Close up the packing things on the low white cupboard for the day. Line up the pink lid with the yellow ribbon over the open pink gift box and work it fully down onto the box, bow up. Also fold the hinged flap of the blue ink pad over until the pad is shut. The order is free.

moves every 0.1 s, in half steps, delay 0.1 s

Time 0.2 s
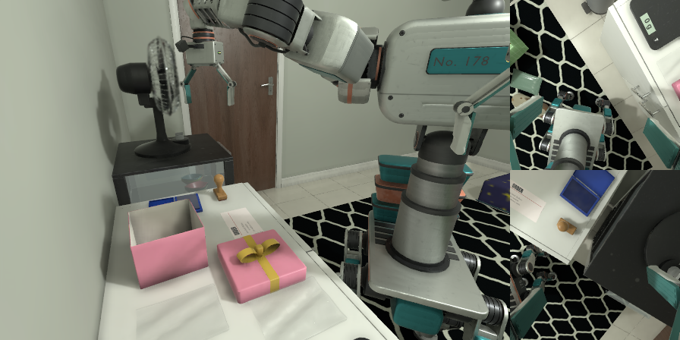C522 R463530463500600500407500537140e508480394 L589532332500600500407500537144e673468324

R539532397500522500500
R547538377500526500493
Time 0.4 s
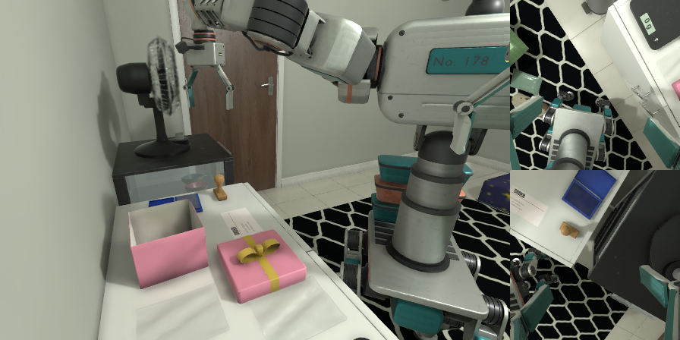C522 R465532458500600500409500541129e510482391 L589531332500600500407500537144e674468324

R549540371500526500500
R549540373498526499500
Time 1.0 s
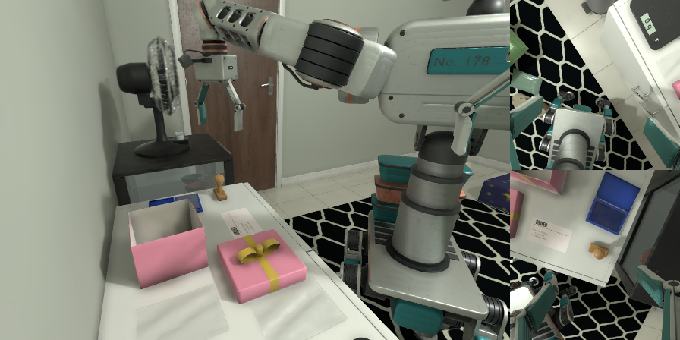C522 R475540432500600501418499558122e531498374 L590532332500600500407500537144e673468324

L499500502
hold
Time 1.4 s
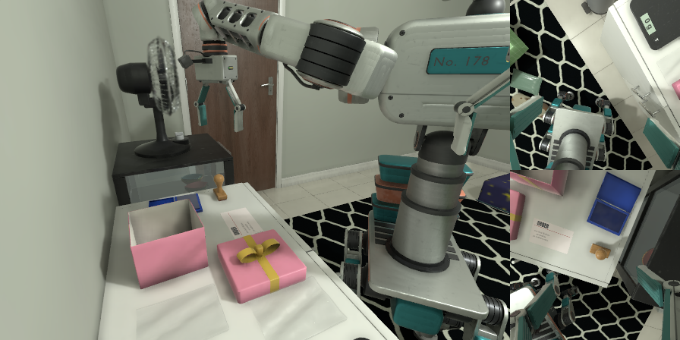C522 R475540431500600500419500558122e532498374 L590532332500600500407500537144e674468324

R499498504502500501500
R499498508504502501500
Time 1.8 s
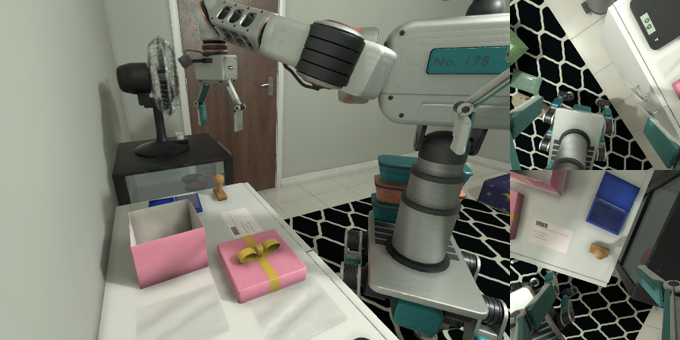C522 R474540432499600501419499558122e531499374 L589532332500600500407500537144e673468324

R495492522510506501500
R494490525512506502500
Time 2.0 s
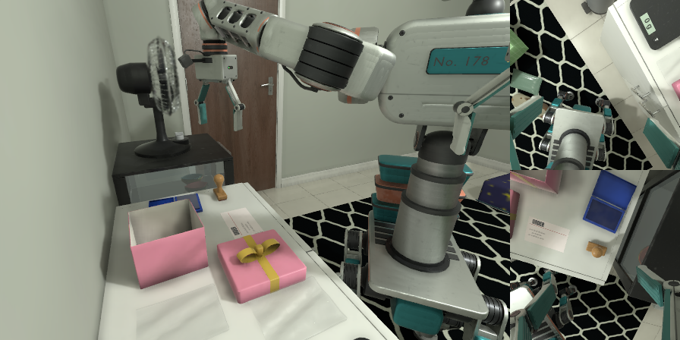C522 R474540434499600504420497559122e531500374 L589532332500600500407500537144e673468324

R492488529514508503500e485528506
R491486535516508503500e483534507
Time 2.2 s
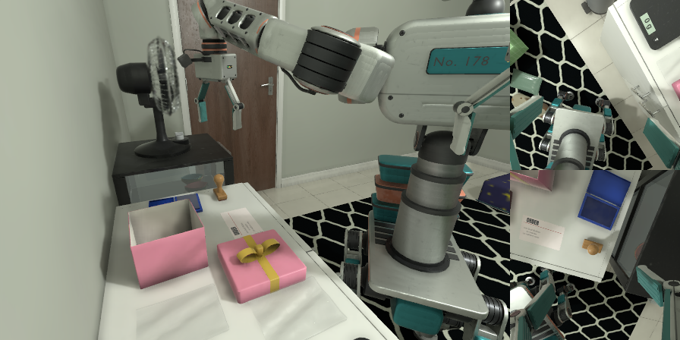C522 R474539436499600508421494561122e530502374 L589532332500600500407500537144e673469324

R489484539518508504500e483540507
R489480540520510504500e482540509
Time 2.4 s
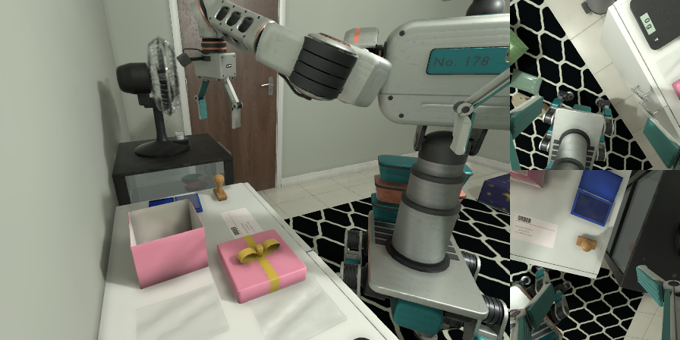C522 R473538438498599511422491562122e529503374 L589532332500600500407500537144e673469324

R492478544523510506500e481544513
R491474546525512506500e481548513
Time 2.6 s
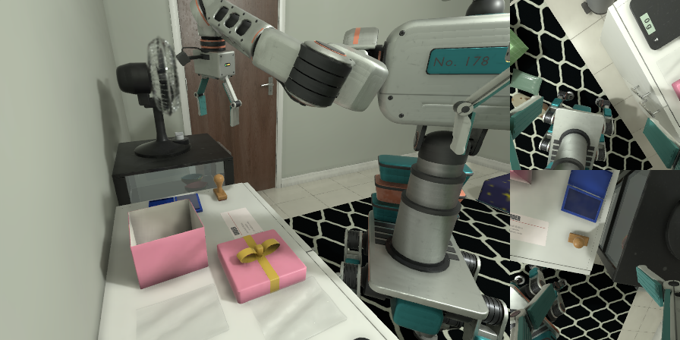C522 R472536442497599517424487564122e528506375 L589532332500600500407500537144e673468324

R491470546527512507500e480552515
R491466547529512508500e479554518
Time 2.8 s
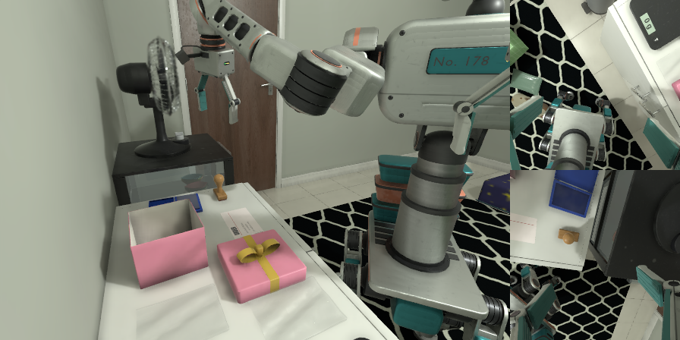C522 R471533446496596526427479565122e525512377 L589532332500600500407500537144e673469324

R492460548533514509500e479558520
R493456546535514509500e480560523
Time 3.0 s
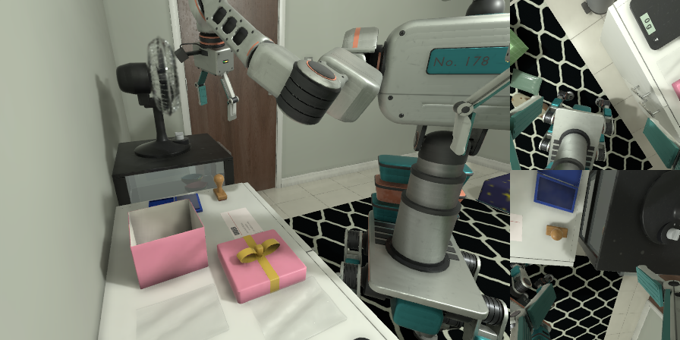C522 R471531449495595532429474566122e524514378 L589532332500600500407500537144e673469324

R496450545539514511500e479564527
R495446540540514511500e477566530
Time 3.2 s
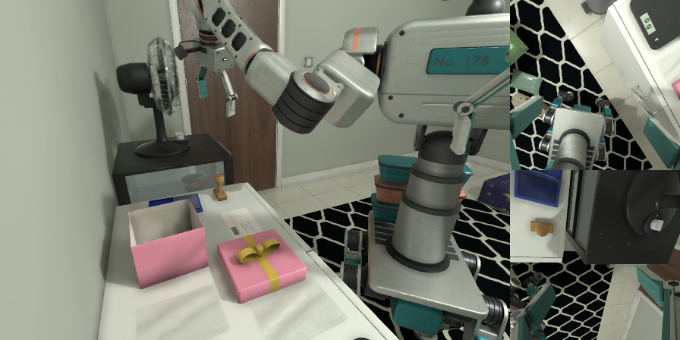C522 R470526454494589544434463565122e522521380 L589532332500600500407500537144e673469324

R498440539542514514500e478570535
R499436534544514515500e476570540
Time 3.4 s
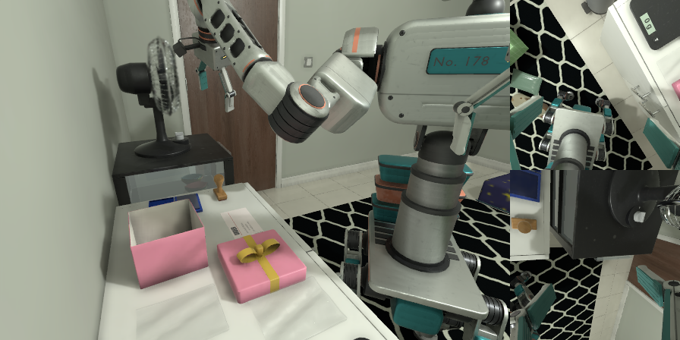C522 R470523457493585552437456563122e521524382 L589532332500600500407500537144e673469324

R500432525546514515500e477572545
R503428518549514516500e477574549
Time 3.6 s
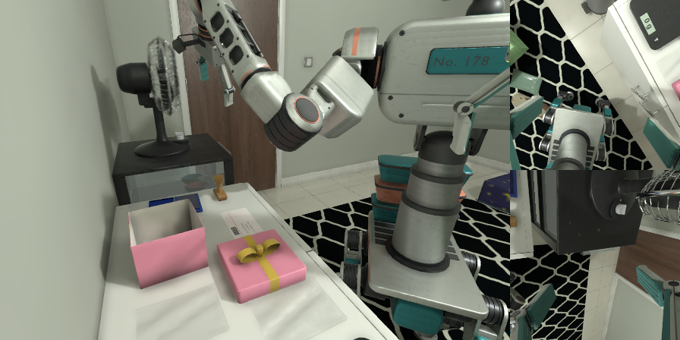C522 R470517459492578562441446560122e519530385 L589532332500600500407500537144e673468324

R503426509551512517500e478576554
R507424498555512518500e480576559
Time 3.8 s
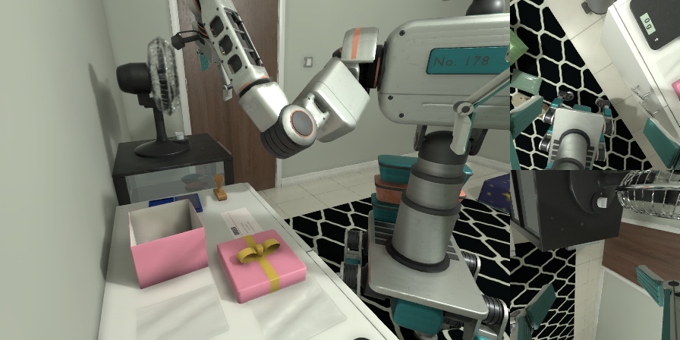C522 R470512461491568573446435554122e517536388 L589532332500600500407500537144e673468324

R509426486557510519500e481576563
R513426475558510521500e484574568
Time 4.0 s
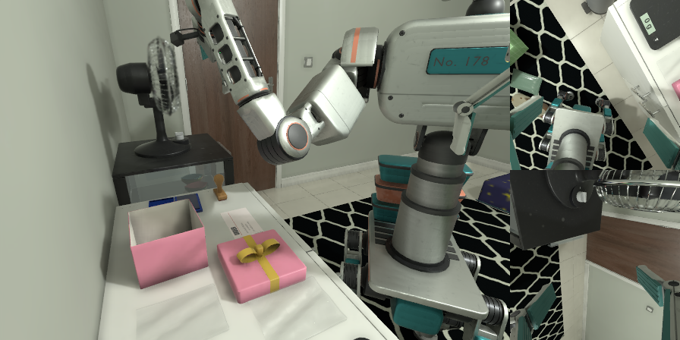C522 R470505461490555583452425545122e515542393 L589532332500600500407500537144e673469324

R513430462559508524500e484574575
R514434450561506525500e486570580
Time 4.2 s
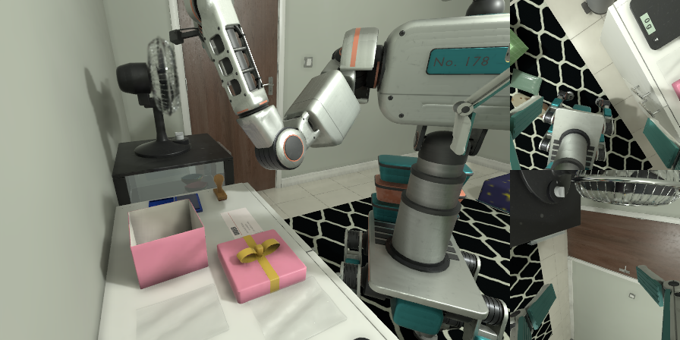C522 R471499458489540591458415532122e514548398 L589532332500600500407500537144e673469324

R519442437565504526500e486570586
R523452425568502525500e489566591
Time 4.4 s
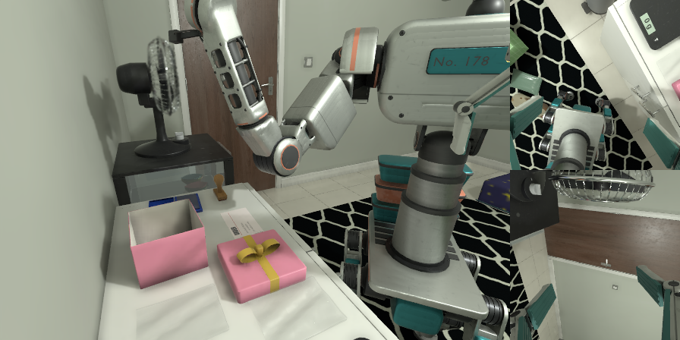C522 R473494454489523597464408518122e513554405 L589532332500600500407500537144e673468324

R526464416570502525500e489564597
R537476415571504521500e489556604
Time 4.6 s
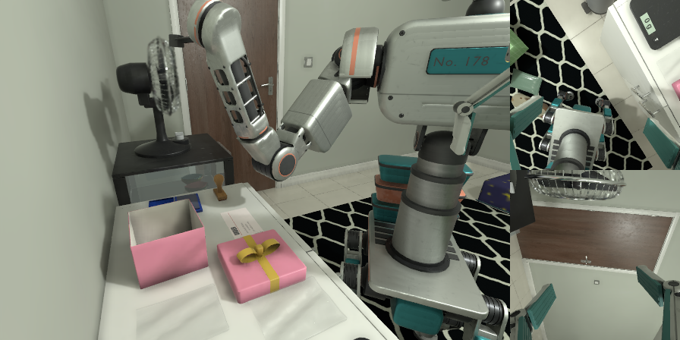C522 R475489446488498599473404495122e511562416 L589532332500600500407500537144e673469324

R550488426570512517500e488548612
R564496435568520512500e486540618
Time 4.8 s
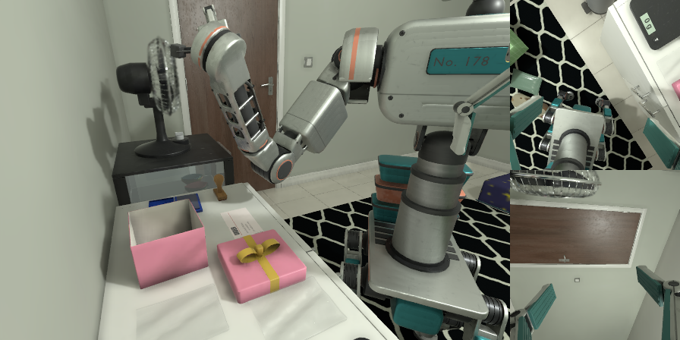C522 R477488441489482598477405480122e511564420 L589532332500600500407500537144e673469324

R573506440568526512500e485532621
R581518440566532511500e484522623
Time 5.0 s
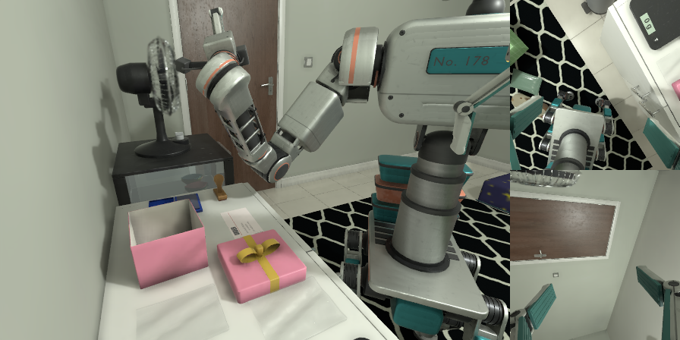C522 R484488434497459591479411459122e509570434 L589532332500600500407500537144e673468324

R588530443563542508500e486514626
R596538458551560504500e488506618
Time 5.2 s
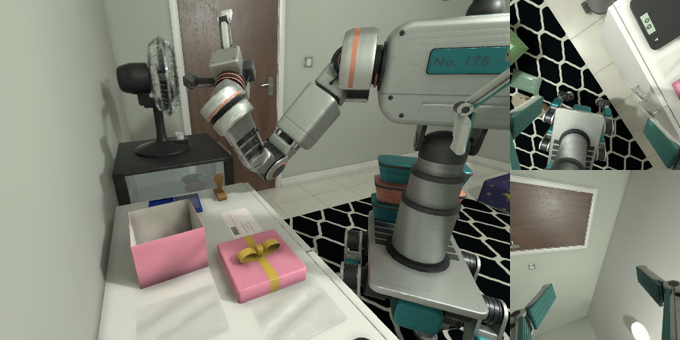C522 R489489430504446584478417448122e509571440 L589532332500600500407500537144e673469324

R597542475535576501500e490500606
R593544487518586502500e494494593
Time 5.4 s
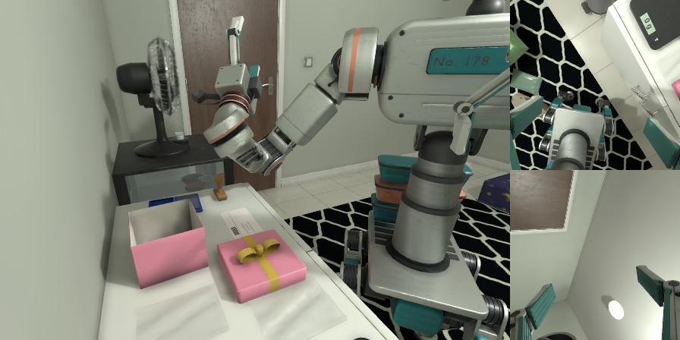C522 R497492427517434573470426440122e508571450 L589532332500600500407500537144e673469324

R589550487507590504500e495490585
R585556486499590510500e495486578
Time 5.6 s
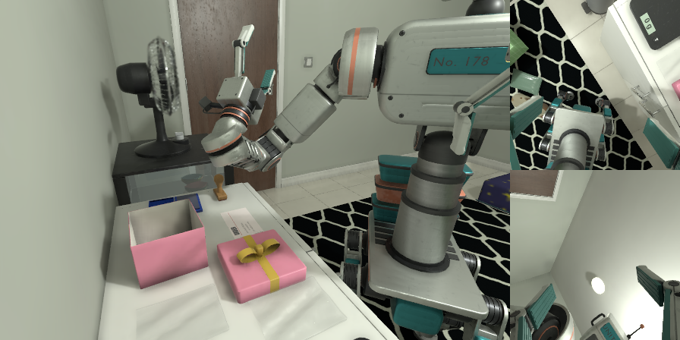C522 R505496426534430563456429445122e507571458 L589532332500600500407500537144e673469324

R580566482493590515500e495484578
R573576478489584522500e494480576
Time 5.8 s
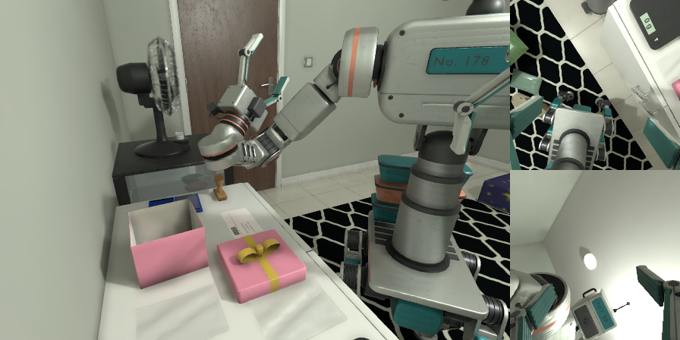C522 R512501425550431552445428457122e507570465 L589532332500600500407500537144e673468324

R566586478485580527500e494476574
R562596478483574532500e492468575
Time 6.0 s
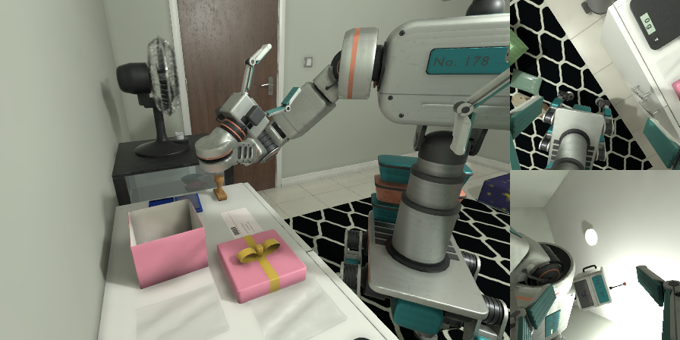C522 R519509422569437536441423477122e506568475 L589532332500600500407500537144e673469324

R554594476490560537500e479448575
R544564468513530530500e458422564
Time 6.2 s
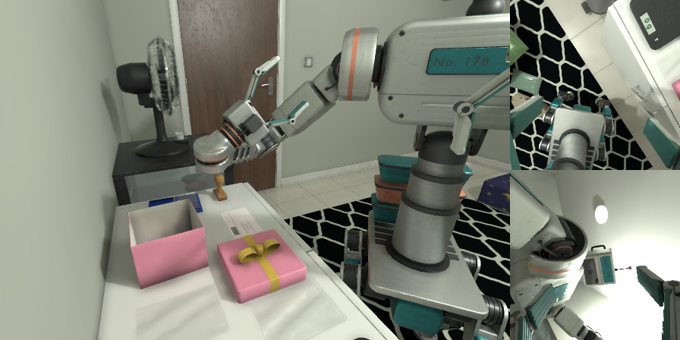C522 R523515421578443527444418488122e506567478 L589532332500600500407500537144e673469324

R533522458540502513500e441398546
R524490447564484498500e432386528
